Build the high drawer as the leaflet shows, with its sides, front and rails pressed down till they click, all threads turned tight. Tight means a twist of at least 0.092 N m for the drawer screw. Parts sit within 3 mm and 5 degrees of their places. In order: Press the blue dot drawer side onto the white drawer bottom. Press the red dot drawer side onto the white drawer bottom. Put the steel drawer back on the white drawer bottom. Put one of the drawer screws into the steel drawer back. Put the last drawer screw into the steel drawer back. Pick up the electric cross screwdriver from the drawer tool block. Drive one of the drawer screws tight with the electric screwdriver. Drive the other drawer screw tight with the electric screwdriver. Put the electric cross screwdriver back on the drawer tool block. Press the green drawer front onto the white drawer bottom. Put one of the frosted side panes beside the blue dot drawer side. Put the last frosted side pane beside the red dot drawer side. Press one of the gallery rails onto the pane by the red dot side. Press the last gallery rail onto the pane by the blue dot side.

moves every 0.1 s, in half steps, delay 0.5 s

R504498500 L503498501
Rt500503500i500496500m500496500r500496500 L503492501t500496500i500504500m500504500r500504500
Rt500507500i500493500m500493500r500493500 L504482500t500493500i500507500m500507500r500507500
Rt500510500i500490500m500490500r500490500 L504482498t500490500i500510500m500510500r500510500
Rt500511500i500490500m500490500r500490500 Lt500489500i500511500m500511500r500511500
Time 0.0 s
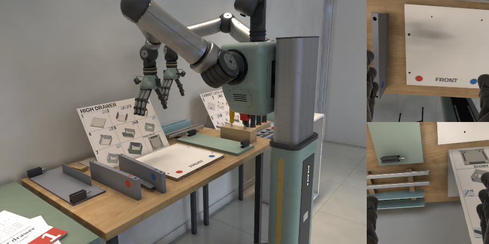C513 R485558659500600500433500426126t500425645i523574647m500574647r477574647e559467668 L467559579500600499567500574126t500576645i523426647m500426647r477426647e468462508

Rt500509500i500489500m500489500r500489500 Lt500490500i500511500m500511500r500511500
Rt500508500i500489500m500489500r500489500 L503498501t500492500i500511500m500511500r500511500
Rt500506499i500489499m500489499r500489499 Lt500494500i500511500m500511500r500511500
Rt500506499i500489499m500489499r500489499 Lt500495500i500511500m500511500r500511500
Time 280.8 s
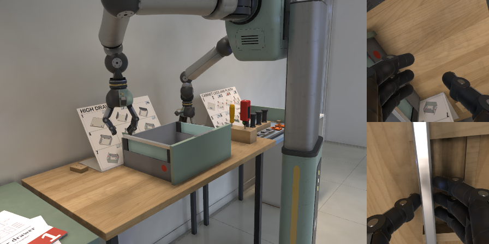C513 R504616693500600500426500567014t500482645i523514647m500514647r477514647e558497669 L447564514500600500404500473036t500528645i523474646m500474646r477474646e468463449

Rt500526486i500486494
Rt500525487
hold
hold
R504446499e512460526
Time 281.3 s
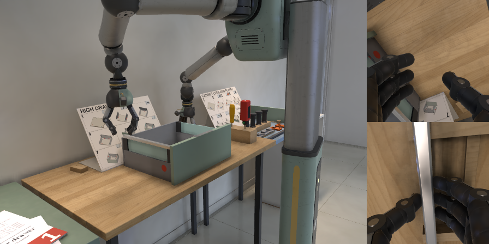C513 R504616693500600500426500567010t500486644i523513646m500513647r477513646e558497669 L447564514500600500404500473036t500528645i523474646m500474646r477474646e468463449

R504396499e531428548
R502374502e537424545
R505382495500498500500e530434532
R508396482500486500500
R514416460500472500500
R519448430500452500500
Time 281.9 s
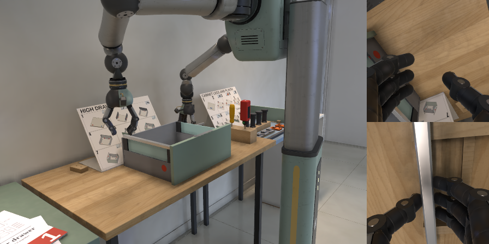C513 R504605693499600500426499567010t500486644i523513646m500513647r477513646e562488675 L447564514500600500404500473036t500528645i523474646m500474646r477474646e468463449

R525472407500436500500
R530486393500426502500
R532490386500420502500e509490504
R533492390500422502500e496488501
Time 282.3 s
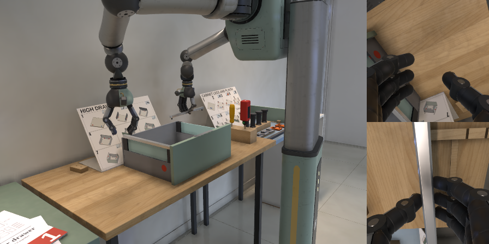C513 R506584689499600501419499559010t500486644i523513646m500513647r477513646e571476682 L447564514500600500404500473036t500528645i523474646m500474646r477474646e468463450

R530492387498422500500
R530492387498422500500
R531492389498422502500
R530492395498426502500
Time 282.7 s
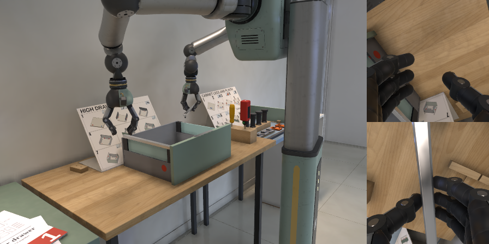C513 R511579667497600500400497510010t500486644i523513646m500513647r477513646e576472684 L447564514500600500404500473036t500528645i523474646m500474646r477474646e468463450

R526494406498434500500e458500485
R519496438498458500500e466496487
R510496471500480500500e482498494
R506498489500492500500
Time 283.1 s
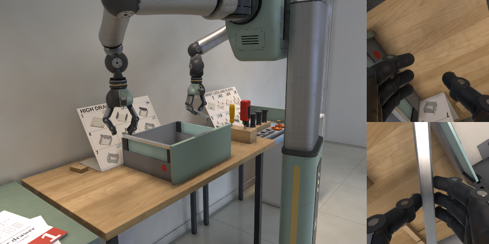C513 R517578642497600498412496452010t500486644i523513646m500513647r477513646e573472683 L447564514500600500404500473036t500528645i523474646m500474646r477474646e468463450

hold
hold
R502498502
hold
